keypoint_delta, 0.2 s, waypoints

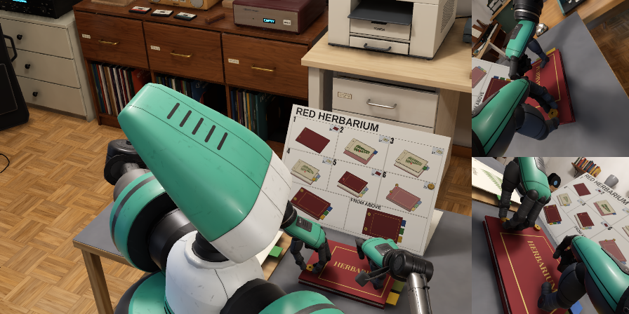R 238 1105 1121, -10 94 32, -28 -34 90, 30, tips 16 16 107, 16 78 108, 6 44 74, -10 40 66, -21 39 60. L 104 1097 1135, -1 100 -1, -98 0 20, 13, tips 15 -33 124, 23 -61 125, 6 -62 125, -10 -43 56, -22 -42 51. Base. Camera 1131, -4 56 83, 100 7 0

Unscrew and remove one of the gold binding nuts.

R501506499500501498498497506t500499500i500500500m500501501r500500500l500500499 L501500498513501491488501512t503475490i498511497m499511495r500500500l501501501 B500500500
